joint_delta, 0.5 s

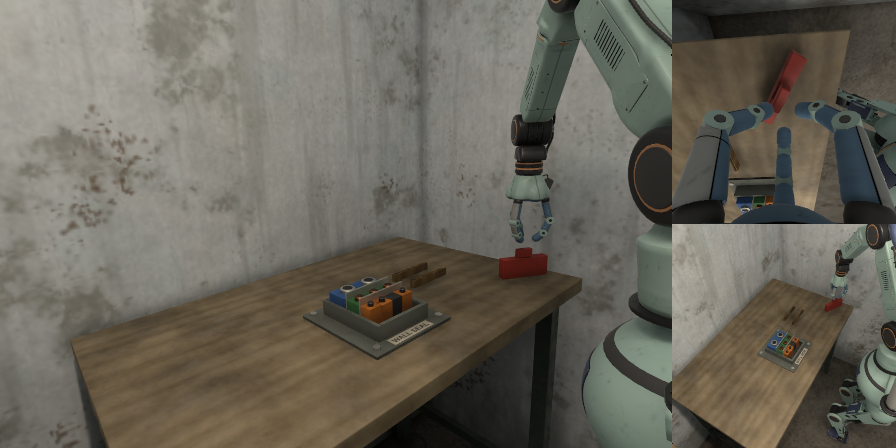R joints 41 29 106 9 39 165, 346 -318 108, 0 1 -100, -84 54 1, 28, tips 0 -22 146, 19 11 147, -19 11 147. Torso joints 275. Base. Camera -130 624 397, 77 -59 -24, -62 -78 -6

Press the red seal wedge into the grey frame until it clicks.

R500510495501496484499t500500500i500500500m500500500 B500500500
